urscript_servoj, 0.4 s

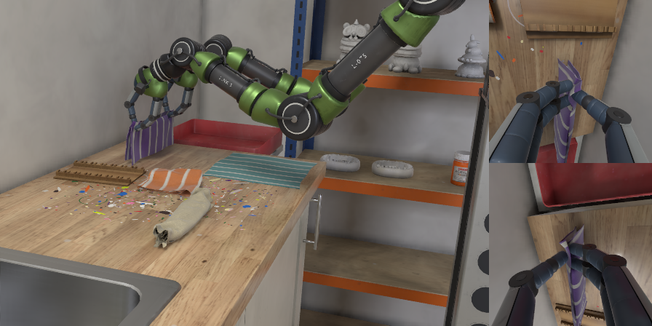R joints -10 33 83 -11 -58 -169, 776 -125 1020, 32 0 -95, -95 1 -32, 0, tips 0 -11 146, 12 7 147, -12 5 147. L joints -14 35 80 -15 -58 -164, 776 79 1019, 32 0 -95, 95 0 32, 0, tips 0 10 146, 12 -5 147, -12 -3 148. Torso joints 647. Base. Camera 93 1395 1330, 27 -92 -27, -95 -30 5
servoj([-0.1738, 0.5784, 1.4455, -0.1848, -1.0114, -2.9433]) # right
rq_move(254) # right
set_thumb([0.000, -0.011, 0.146]) # right
set_index([0.012, 0.007, 0.147]) # right
set_middle([-0.012, 0.005, 0.147]) # right
servoj([-0.2504, 0.6042, 1.3982, -0.2554, -1.0048, -2.8693]) # left
rq_move(255) # left
set_thumb([0.000, 0.010, 0.146]) # left
set_index([0.012, -0.005, 0.147]) # left
set_middle([-0.012, -0.003, 0.148]) # left
set_torso([0.647])
set_base([0.000, 0.000, 0.0000])

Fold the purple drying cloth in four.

servoj([-0.1885, 0.4414, 1.5679, -0.2243, -0.9169, -2.9130]) # right
rq_move(255) # right
set_thumb([0.000, -0.001, 0.142]) # right
set_index([0.012, 0.000, 0.144]) # right
set_middle([-0.012, -0.002, 0.144]) # right
servoj([-0.2691, 0.4652, 1.5288, -0.3040, -0.9194, -2.8280]) # left
set_thumb([0.000, -0.001, 0.141]) # left
set_index([0.012, 0.003, 0.143]) # left
set_middle([-0.012, 0.005, 0.144]) # left
set_base([0.000, 0.000, 0.0001])
